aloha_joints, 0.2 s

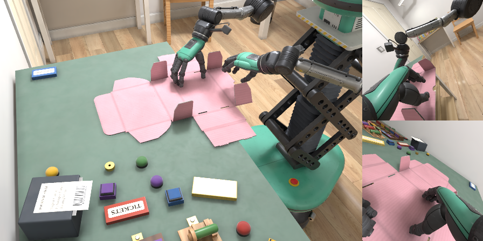R joints 20 16 -25 101 23 -66 16, 516 -63 818, 0 21 -98, 96 27 6, 83, tips 19 0 125, 21 98 125, 4 97 125, -12 99 122, -28 99 105. L joints 15 42 -37 120 68 -47 -33, 375 22 846, 10 -32 -94, -33 88 -34, 36, tips 16 -33 125, 20 -77 129, 4 -90 125, -12 -96 122, -27 -94 107. Torso joints 275. Base. Camera 886 799 1482, -26 -69 -68, -93 36 0
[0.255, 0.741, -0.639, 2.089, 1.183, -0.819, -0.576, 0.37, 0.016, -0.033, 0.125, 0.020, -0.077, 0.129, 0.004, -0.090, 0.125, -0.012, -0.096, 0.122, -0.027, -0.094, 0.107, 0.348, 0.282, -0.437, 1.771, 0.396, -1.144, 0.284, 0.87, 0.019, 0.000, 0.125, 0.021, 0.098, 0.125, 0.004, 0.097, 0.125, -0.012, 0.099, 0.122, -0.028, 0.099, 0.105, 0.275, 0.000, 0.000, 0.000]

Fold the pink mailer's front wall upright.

[0.203, 0.720, -0.630, 2.169, 0.908, -0.849, -0.294, 0.49, 0.015, -0.018, 0.124, 0.021, -0.076, 0.126, 0.004, -0.076, 0.125, -0.013, -0.078, 0.122, -0.028, -0.081, 0.109, 0.325, 0.280, -0.443, 1.742, 0.392, -1.102, 0.275, 0.71, 0.017, 0.007, 0.126, 0.021, 0.098, 0.126, 0.003, 0.090, 0.126, -0.012, 0.098, 0.122, -0.028, 0.099, 0.105, 0.274, 0.000, 0.000, 0.000]
